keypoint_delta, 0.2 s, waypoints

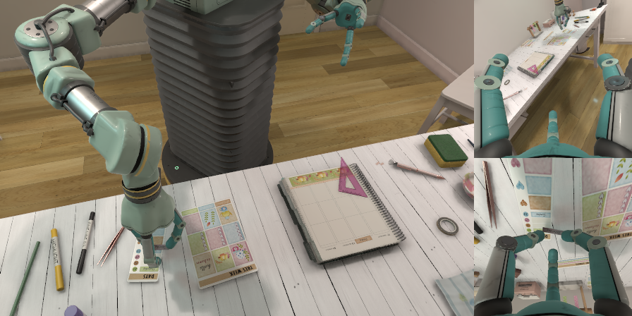R -149 575 282, 1 98 -19, 89 -10 -44, 32, tips 0 -24 146, 21 12 146, -21 12 147. L 284 431 839, -46 29 -84, -89 -12 44, 142, tips 0 82 147, 71 -41 147, -71 -41 147. Camera 632, 1 74 67, 100 -1 0

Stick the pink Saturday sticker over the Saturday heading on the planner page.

R555486521510494459503487468t500500500i500500500m500500499 L500500500500500500500500500
